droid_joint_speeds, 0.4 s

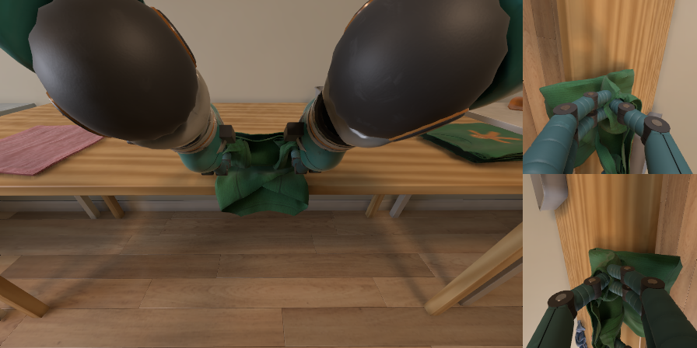R joints 87 43 -95 123 19 -87 -68, 495 -75 82, 79 0 -61, -61 -1 -79, 0, tips 0 -9 146, 12 4 148, -12 5 146. L joints 112 34 -123 121 -153 75 138, 498 75 77, 78 0 -62, 62 0 78, 0, tips 0 8 147, 12 -6 148, -12 -6 147. Torso joints 468. Base. Head 0 34. Camera 196 0 236, 82 0 -57, 0 -100 0

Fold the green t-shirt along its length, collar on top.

[-0.19, -0.14, -0.19, -0.02, -0.42, -0.17, 0.18, 1.00, 0.000, 0.000, 0.000, 0.000, 0.000, 0.000, 0.000, 0.000, 0.000, -0.22, -0.19, -0.10, 0.00, -0.28, 0.34, 0.22, 1.00, 0.000, 0.000, 0.000, 0.000, 0.000, 0.000, 0.000, 0.000, 0.000, 0.000, 0.000, 0.000, 0.000, 0.00, 0.00]
